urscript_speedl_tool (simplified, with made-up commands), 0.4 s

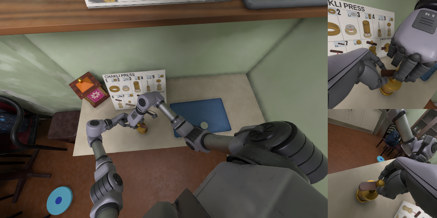R -160 741 182, 1 100 0, -79 1 -62, 19, tips 14 30 124, 22 65 125, 5 64 125, -11 40 61, -27 38 56. L -209 764 197, 69 70 -21, -15 -14 -98, 6, tips 15 -32 124, 22 -62 125, 5 -45 63, -12 -43 56, -28 -40 51. Base. Camera 913, 0 93 36, 100 0 0

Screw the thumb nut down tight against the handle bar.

right: speedl(in_tool([0.001, -0.001, 0.000, -0.01, 0.01, 1.49]), a=5)
right: rq_move(241)
right: set_thumb([-0.003, -0.025, 0.007])
right: set_index([0.002, 0.015, 0.004])
right: set_middle([0.000, 0.011, 0.003])
right: set_ring([0.000, 0.000, 0.001])
right: set_little([0.000, 0.000, 0.001])
left: speedl(in_tool([0.000, 0.000, 0.000, 0.00, 0.00, 0.00]), a=5)
left: rq_move(255)
left: set_thumb([0.000, 0.000, 0.000])
left: set_index([0.000, 0.000, 0.000])
left: set_middle([0.000, 0.000, 0.000])
left: set_ring([0.000, 0.000, 0.000])
left: set_little([0.000, 0.000, 0.000])
set_base([0.000, 0.000, 0.000])
